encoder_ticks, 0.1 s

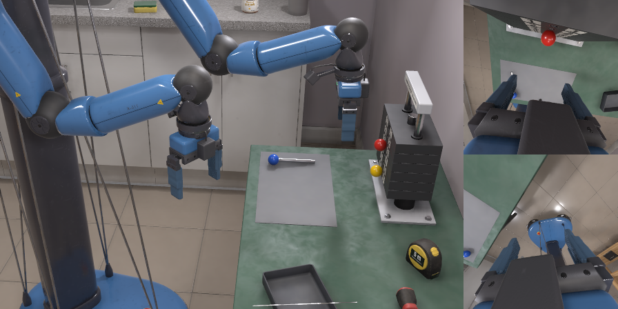R joints -36 20 94 0 -114 36, 458 56 1009, 0 0 -100, 0 -100 0, 94. L joints 26 29 84 -1 -110 15, 550 449 1034, 4 3 -100, 66 -75 0, 94. Torso joints 802. Base. Camera 1255 -614 1716, -61 59 -52, 70 72 0
1641,2277,3113,2048,754,2455,94,2344,2376,3006,2037,793,2220,94,802,0,0,2048

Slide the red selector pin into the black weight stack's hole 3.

done
